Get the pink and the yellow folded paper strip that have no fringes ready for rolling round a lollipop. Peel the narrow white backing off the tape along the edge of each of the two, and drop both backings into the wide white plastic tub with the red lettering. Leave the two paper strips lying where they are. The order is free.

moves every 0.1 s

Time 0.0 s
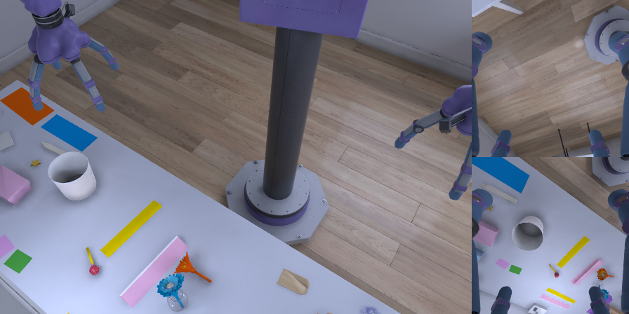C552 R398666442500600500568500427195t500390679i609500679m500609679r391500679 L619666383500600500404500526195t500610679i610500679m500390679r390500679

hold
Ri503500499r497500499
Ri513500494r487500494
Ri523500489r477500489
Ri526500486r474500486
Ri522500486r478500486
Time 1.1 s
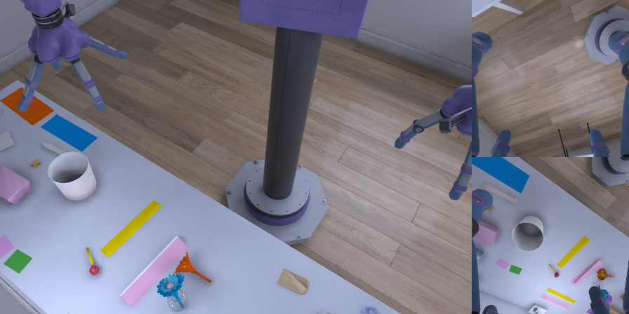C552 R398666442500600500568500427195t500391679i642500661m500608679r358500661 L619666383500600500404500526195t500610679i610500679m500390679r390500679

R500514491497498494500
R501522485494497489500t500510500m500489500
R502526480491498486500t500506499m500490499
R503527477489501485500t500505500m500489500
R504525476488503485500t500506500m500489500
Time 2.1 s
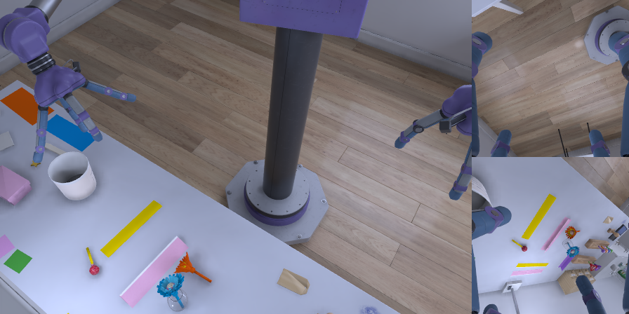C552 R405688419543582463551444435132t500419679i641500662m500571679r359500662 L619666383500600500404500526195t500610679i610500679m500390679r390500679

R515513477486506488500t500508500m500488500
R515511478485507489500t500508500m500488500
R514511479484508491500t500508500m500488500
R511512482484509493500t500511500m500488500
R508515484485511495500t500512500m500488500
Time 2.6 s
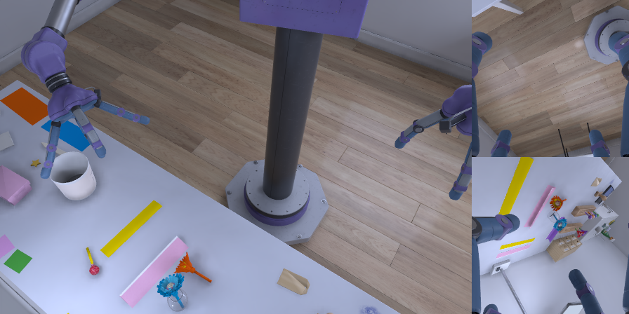C552 R412694407548560436531420448100t500433679i641500662m500554679r359500662 L619666383500600500404500526195t500610679i610500679m500390679r390500679

R505519490488513498500t500512500m500487500
R503522496491514500500t500512500m500487500
R502523500494514501500t500512500m500487500
R502517502497510502500t500512500m500487500
R502511503499507502500t500512500m500487500
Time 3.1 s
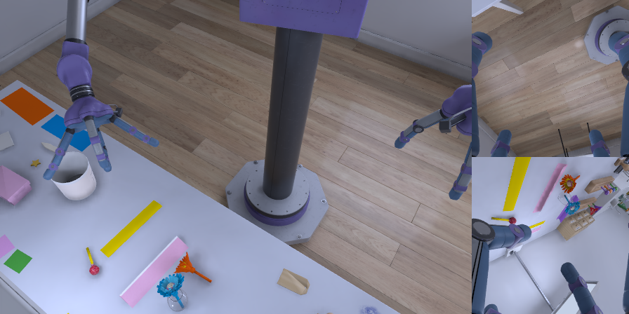C552 R413704405532552420521414453062t500453679i641500662m500535680r359500662 L619666383500600500404500526195t500610679i610500679m500390679r390500679

R502508502499505502500t500512500m500494500
R502508502499505502500t500513500m500494499
R501508503500505502500t500513500
R501509504501505501500t500501499m500496499
R501508504500506501500t500505497i503500498m500488495r497500498
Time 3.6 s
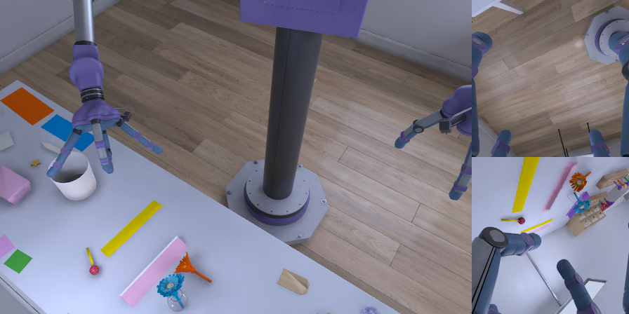C552 R413708406523552418519415451040t500467679i641500662m500527679r359500662 L619666383500600500404500526195t500610679i610500679m500390679r390500679

R501508502499510503500t500502499i505500496m500498499r495500496
R501507501497514505500t500510497i502500498m500491495r498500498
R499503499496516505500t500515494i497500503m500484491r503500503
R496500497497517505500t500517492i492500506m500479487r508500507
R495498494499518505500t500510495i491500507m500486492r509500507
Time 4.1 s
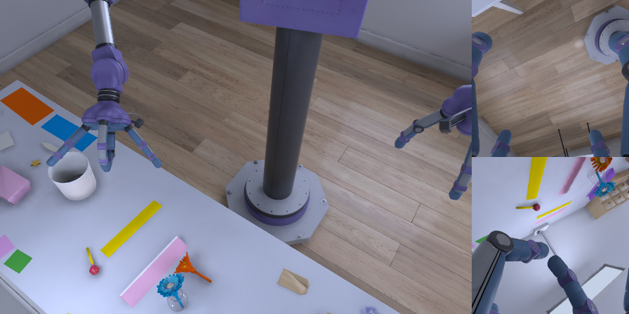C552 R411709406497548412513413452000t500486671i638500664m500505667r361500664 L619666383500600500404500526195t500610679i610500679m500390679r390500679

R496499493502519504500t500490506i506500495m500515509r494500495
R500502495505518502500t500487509i509500492m500523513r493500494
R504506495509514500500r492500493
R510511493512509498500t500497501r496500496
R517515490515504495500
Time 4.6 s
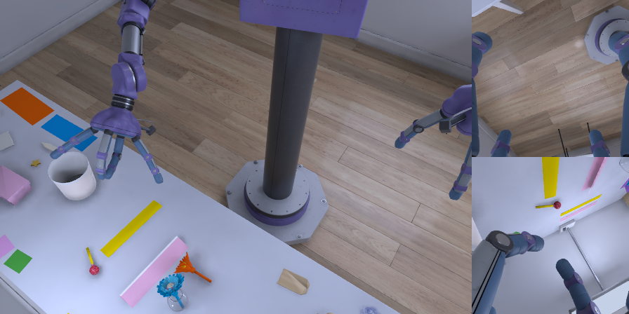C552 R412713403476560424501422438032t500474679i645500658m500526679r355500659 L619666383500600500404500526195t500610679i610500679m500390679r390500679

R522517487517501492500
R524518484517499491500t500499500
R522518482517498491500t500499501
R518519482517498491500
R514519483518499491500
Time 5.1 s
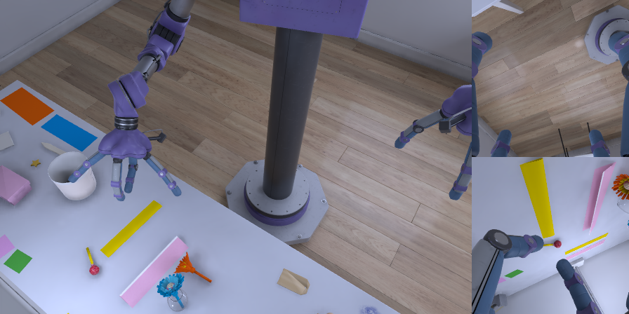C552 R424724395490583446491445417034t500473679i646500657m500527679r354500657 L619666383500600500404500526195t500610679i610500679m500390679r390500679

R509519485518502492500
R506519486518503493500
R504518489518504494500
R502516491518505496500
R501514494519505497500
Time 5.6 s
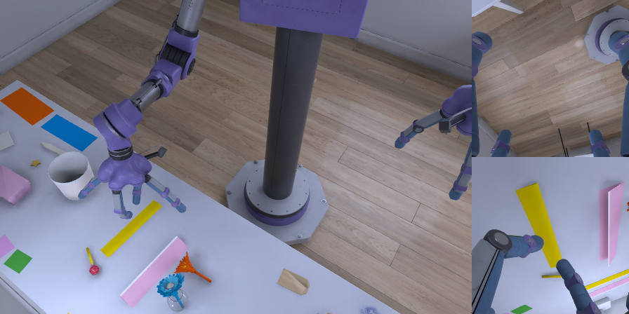C552 R427734389499597476481476405034t500473679i646500657m500527679r354500657 L620666383500600500404500526195t500610679i610500679m500390679r390500679

R502513495519505498500
R502512496518505499500
R502512498514504500500
R501517499508502501500
R500518500
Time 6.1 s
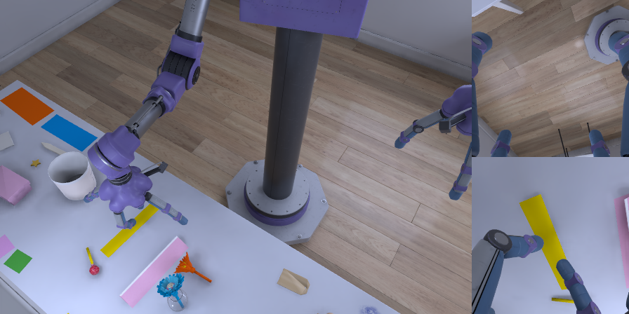C552 R428742389500600500474500403034t500473679i646500657m500527679r354500657 L619666383500600500404500526195t500610679i610500679m500390679r390500679

R500511501
hold
R500500500
hold
R499501500
R499503500
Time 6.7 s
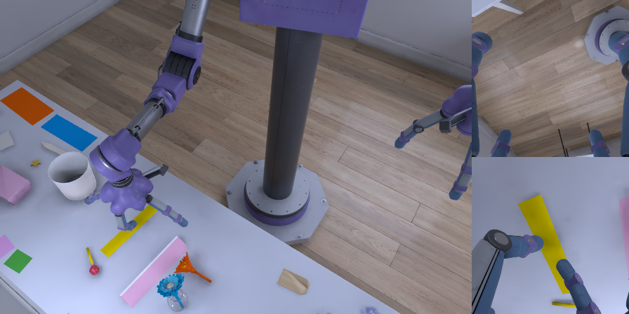C552 R428744389500600500474500403034t500473679i646500657m500527679r354500657 L619666383500600500404500526195t500610679i610500679m500390679r390500679

R499505499
R499505499
R499505499
R498505499
R498506499
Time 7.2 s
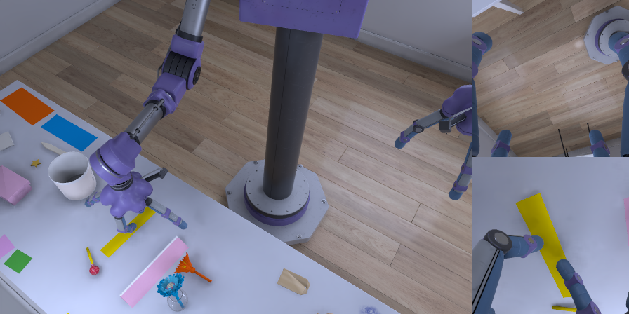C552 R427747388500600500474500403034t500473679i646500657m500527679r354500657 L619666383500600500404500526195t500610679i610500679m500390679r390500679

R499506500
R500505500
R500504500
R500504500
R500504500
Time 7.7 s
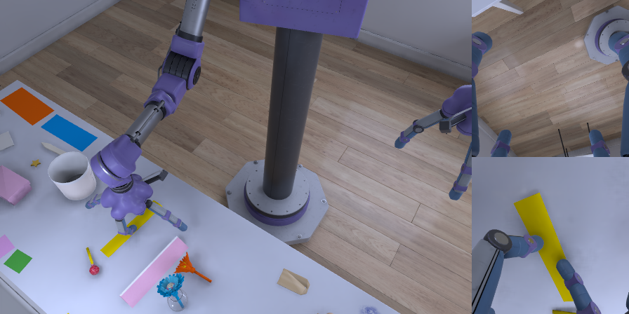C552 R427749388500600500474500403034t500473679i646500657m500527679r354500657 L619666383500600500404500526195t500610679i610500679m500390679r390500679

R500504500
R500504500
R501503500
R500500500
hold
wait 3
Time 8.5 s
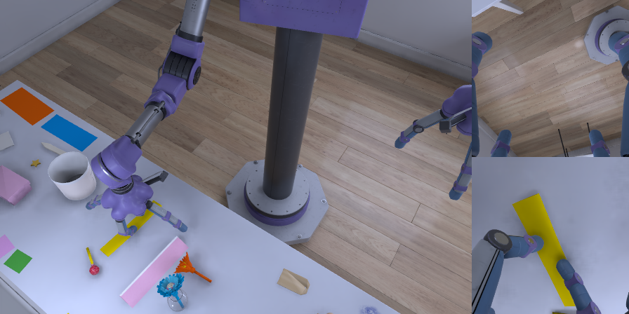C552 R427750388500600500474500403033t500473679i646500657m500527679r354500657 L619666383500600500404500526195t500610679i610500679m500390679r390500679

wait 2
R500501500
R501501501
R502501506501499500500
R504501513
R506501522500497500500m500501501
R508501529500496500500
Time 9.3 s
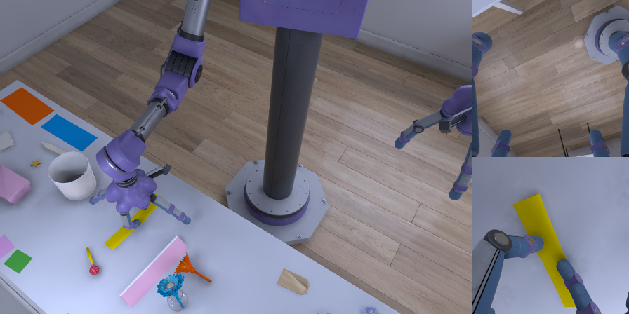C552 R429750395500600500478500403034t500474679i646500657m500527679r354500657 L619666383500600500404500526195t500610679i610500679m500390679r390500679

R509501534500496499500
R509501537500495499500
R510502539501495500500
R510502538501495500500
R509501535501495499500
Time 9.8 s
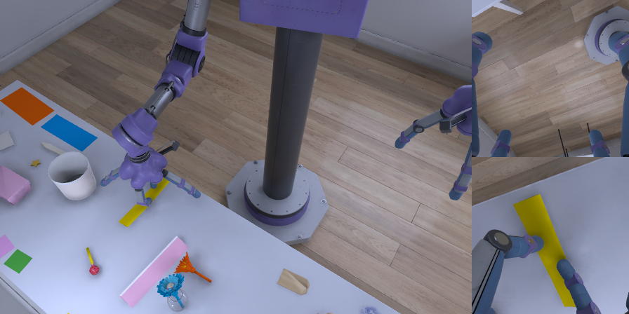C552 R435750414499600499486499401034t500474679i646500657m500527679r354500657 L620666383500600500404500526195t500610679i610500679m500390679r390500679

R508501532501496499500
R506502525501497500500m500500499
R505501517501498500500
R503501509
hold
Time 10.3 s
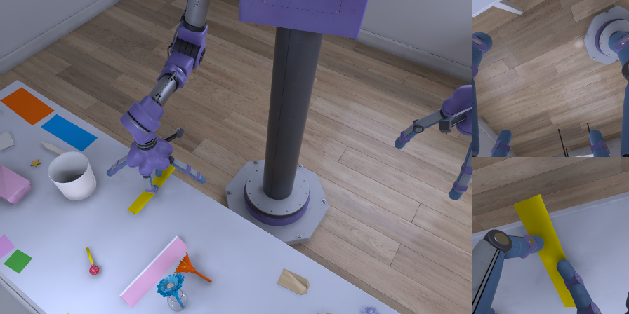C552 R437750424500600500490500400034t500474679i646500657m500527678r354500657 L619666383500600500404500526195t500610679i610500679m500390679r390500679

R500501500
Rt500499501m500499501
R500499500
R500489501499500500500
R501480502498500501500t500499500
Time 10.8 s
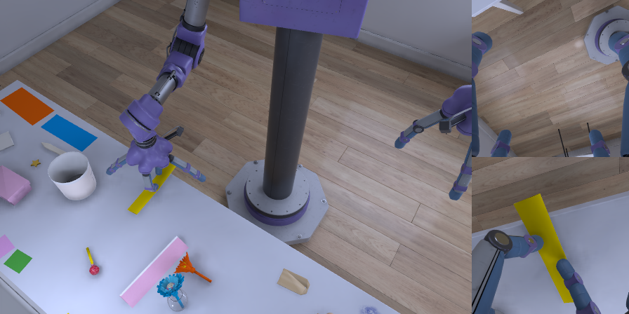C552 R437747424499600499490499400034t500473680i646500657m500526679r354500657 L619666383500600500404500526195t500610679i610500679m500390679r390500679

R503481507494502503500
R506489512489504506500t500500499
R509494516486505507500
R510496516484506507500t500501500
R509497516484506507500
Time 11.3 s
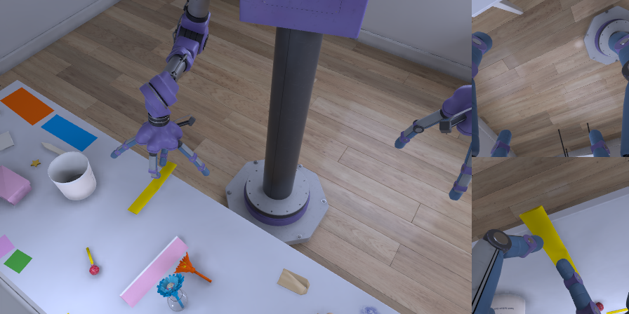C552 R441742430487597478483476404033t500473679i646500657m500526679r354500657 L619666383500600500404500526195t500610679i610500679m500390679r390500679

R509498517484505507500
R509499516483505506500
R509499516483505506500
R509500516483505506500
R509501516483504506500
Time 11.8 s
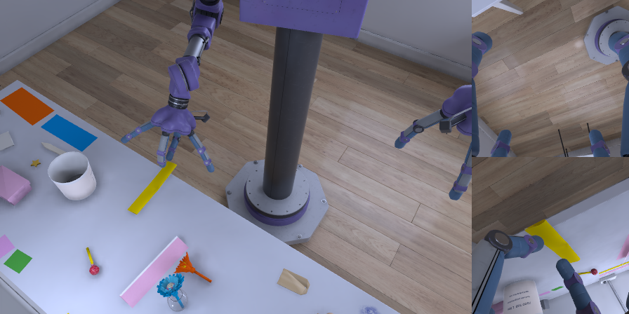C552 R445741438473584452479447418033t500474679i646500657m500526679r354500657 L619666383500600500404500526195t500610679i610500679m500390679r390500679

R508502517482504506500
R508503517482504506500
R509503516482504505500
R509504516482504505500
R508506515483504505500
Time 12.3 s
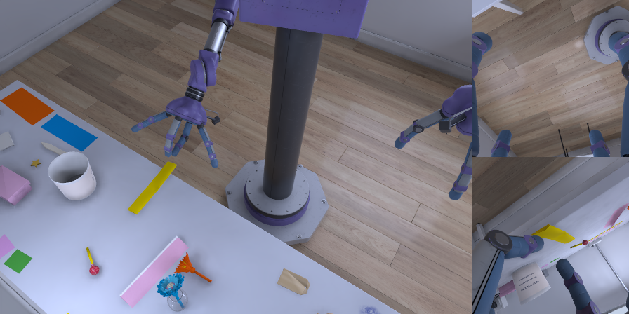C552 R449741446460561432481422441033t500474679i646500657m500526679r354500657 L619666383500600500404500526195t500610679i610500679m500390679r390500679

R507507514485503504500
R506511509489501502500
R504516505494500501500
R502513502
hold
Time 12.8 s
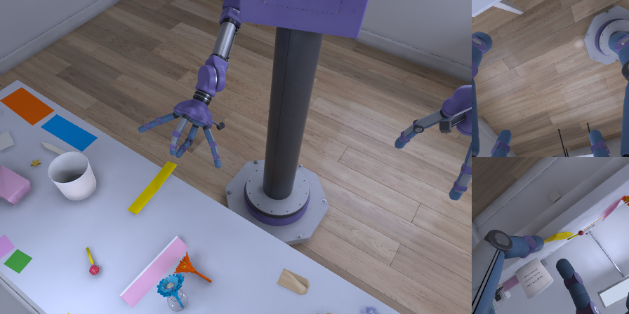C552 R452746449457550425483414452033t500474679i646500657m500526679r354500657 L620666383500600500404500526195t500610679i610500679m500390679r390500679

hold
R499501500
hold
hold
R498503496
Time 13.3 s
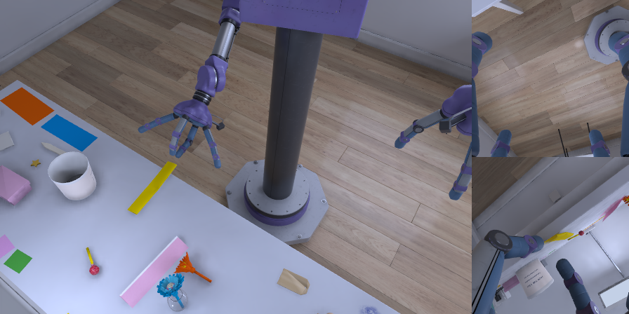C552 R451747449457551425483414452033t500474679i646500657m500526679r354500657 L619666383500600500404500526195t500610679i610500679m500390679r390500679

R495507490
R493509487
R493508487
R494508489
R494507490
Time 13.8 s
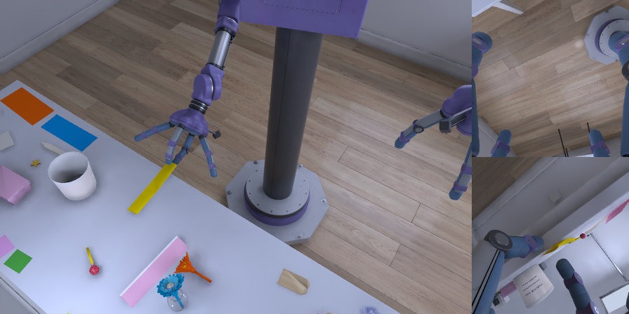C552 R448751443457550425483414452033t500474679i646500657m500526679r354500657 L619666383500600500404500526195t500610679i610500679m500390679r390500679

R496504494
hold
R500500500
Rt500504500m500495500
Rt500505500m500494500
Rt500505500m500494499
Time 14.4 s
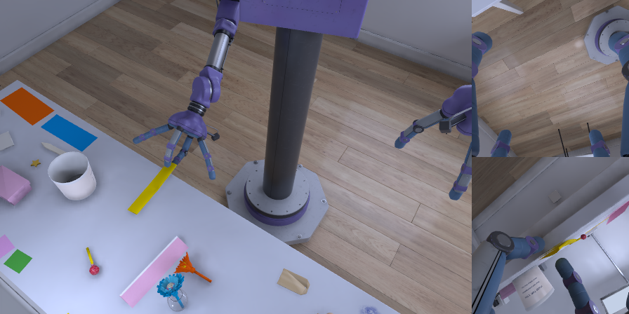C552 R447752442457551425483414452027t500477679i646500657m500523680r354500657 L619666383500600500404500526195t500610679i610500679m500390679r390500679

Rt500505500m500493499
Rt500505500m500494500
Rt500505500m500495500
Rt500506500m500494500
Rt500506500m500494500
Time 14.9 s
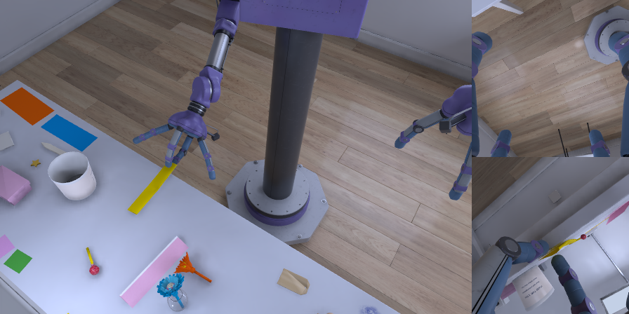C552 R447752442457551425483414452011t500484679i646500657m500515679r354500657 L619666383500600500404500526195t500610679i610500679m500390679r390500679

Rt500506500m500494500
Rt500506499m500494499
Rt500506500m500492501
Rt500506500m500493501
Rt500507500m500492499
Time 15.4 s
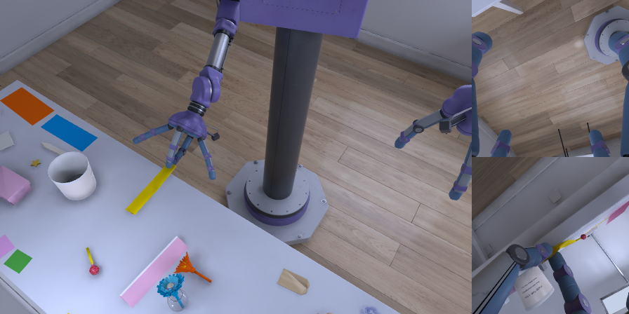C552 R447752442457551425483414452000t500491681i646500657m500509683r354500657 L619666383500600500404500526195t500610679i610500679m500390679r390500679

Rt500508499
Rt500509495i497500503m500486494r504500504
Ri495500505r507500506
Rt500508494i493500506r508500506
Ri492500506r508500506
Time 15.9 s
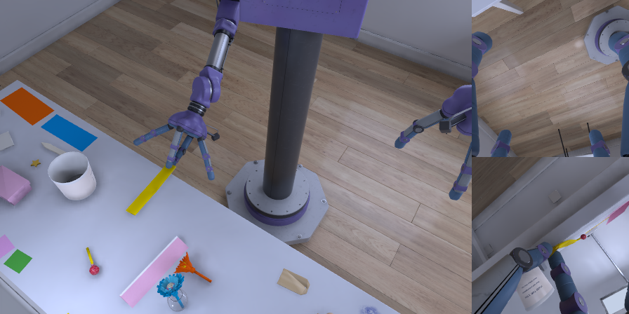C552 R447752442457551425483414452000t500490682i642500661m500508683r360500663 L619666383500600500404500526195t500610679i610500679m500390679r390500679

Ri492500506r508500506
Ri492500506m500487494r507500505
Ri492500505r508500505
R500499500i494500504r506500504
R500490499i496500502
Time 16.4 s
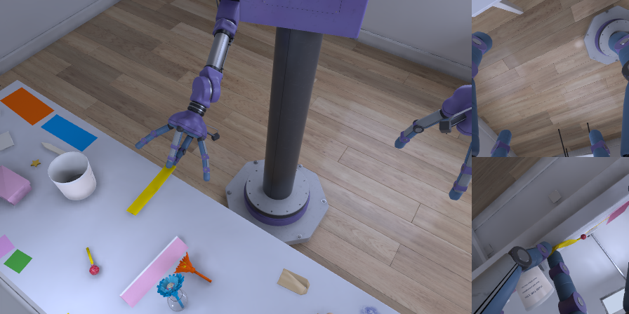C552 R447752442457551425483414452000t500489682i629500670m500507683r371500670 L619666383500600500404500526195t500610679i610500679m500390679r390500679

R499477498i497500502
R497467495
R496463493502500499500r501500500
R493461489504500498500
R491460485506500497500
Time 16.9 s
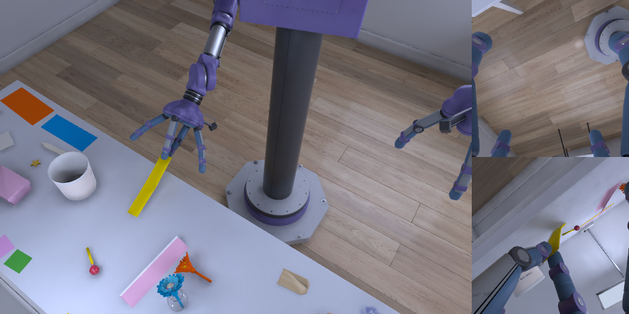C552 R445735439458553427481416450000t500489682i626500672m500507683r374500672 L620666383500600500404500526195t500610679i610500679m500390679r390500679

R491463483509497500500
R493467485511494504500
R495479490514486515500
R498492496517477526500
R499499499518472531500
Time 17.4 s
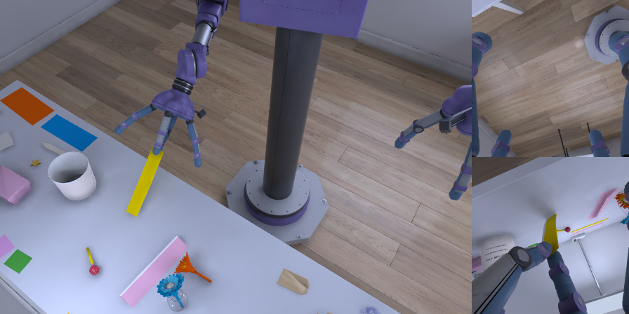C552 R442722433461562432509429430000t500489682i626500672m500507683r374500671 L619666383500600500404500526195t500610679i610500679m500390679r390500679

R500500500518471532500
R500500500517471533500
R500500500517471533500
R500501501518472533500
R500501500518472532500
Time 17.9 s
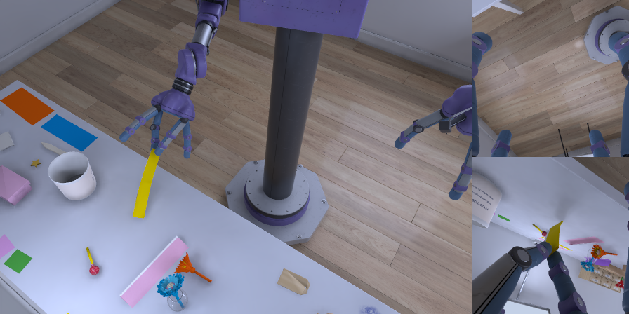C552 R442722433460562432576481438000t500489682i626500672m499507683r374500671 L619666383500600500404500526195t500610679i610500679m500390679r390500679

R500500500518471532500
R500500500518471532500
R500500500518471532500
R500500500518471533500
R500500500518471533500
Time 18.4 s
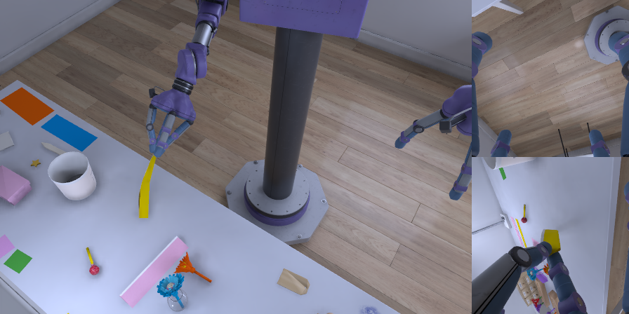C552 R442722433461561432588547491000t500489682i626500672m499507683r374500671 L619666383500600500404500526195t500610679i610500679m500390679r390500679

R501500500518471532500
R500500500518471532500
R499500500518471532500
R502508503513477527500
R505518508506486518500
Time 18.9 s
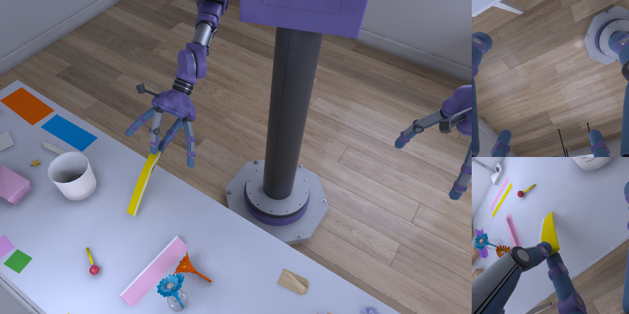C552 R442723433461561431539579547000t500489682i626500672m498507683r374500671 L619666383500600500404500526195t500610679i610500679m500390679r390500679

R507527513499494511500
R508533515495498506500
R508536515495499504500
R508536514495499503500
R506533510496500502500
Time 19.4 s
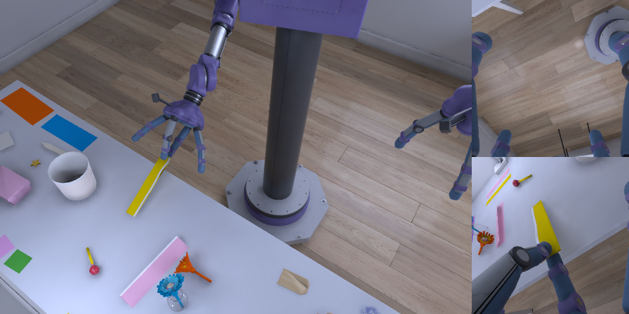C552 R446740440457552426526586545000t500489682i626500672m498507683r374500671 L619666383500600500404500526195t500610679i610500679m500390679r390500679

R504529506498500501500
R501523502
R500519500
R500513500t500507495i503500498m502492496r497500499
Rt500493499i511500493m502504499r489500493
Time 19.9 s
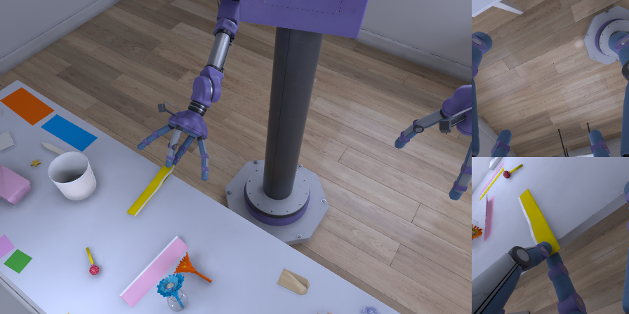C552 R447751441457550425525587543000t500489682i627500672m498507682r373500671 L619666383500600500404500526195t500610679i610500679m500390679r390500679

Rt500490497i516500489m502513497r483500488
Rt500489497i515500488m502515495r485500488
Rt500488499i510500492m501520498r490500492
Rt500493499m500514500
Rt500496500
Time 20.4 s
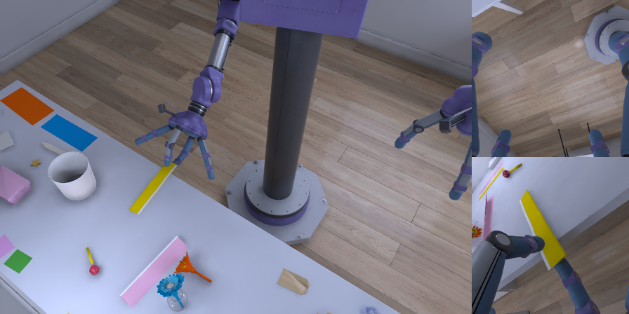C552 R447752441457550425525587544030t500474679i646500658m500524678r354500658 L619666383500600500404500526195t500610679i610500679m500390679r390500679

Rm500503501
hold
hold
R504498509
R509495516
R509483516
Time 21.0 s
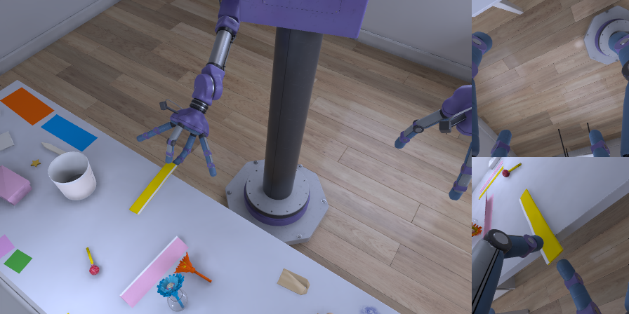C552 R449751445457550425525586544034t500473679i646500658m500527679r354500658 L619666383500600500404500526195t500610679i610500679m500390679r390500679

R505472509499501498500
R500472501498507488500
R496478493497514478500
R494485487496519471500
R493491485496523468500
